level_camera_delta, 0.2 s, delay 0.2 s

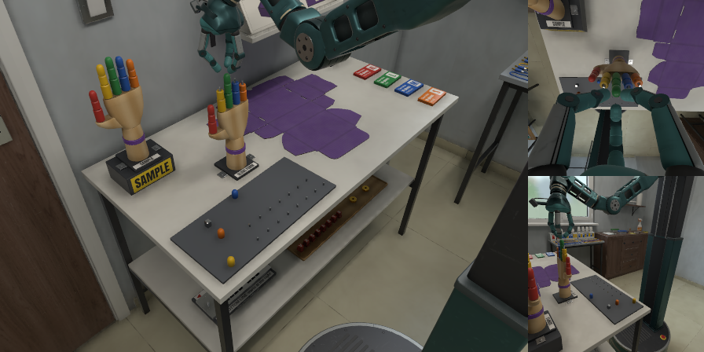R -96 464 934, 0 100 0, 95 0 30, 19, tips 0 -19 151, 15 8 151, -15 9 151. Base. Camera 790, 0 66 75, 100 1 0

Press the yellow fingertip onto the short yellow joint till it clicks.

R483414464500504500506t500498501i503502500m497502501 B500500500
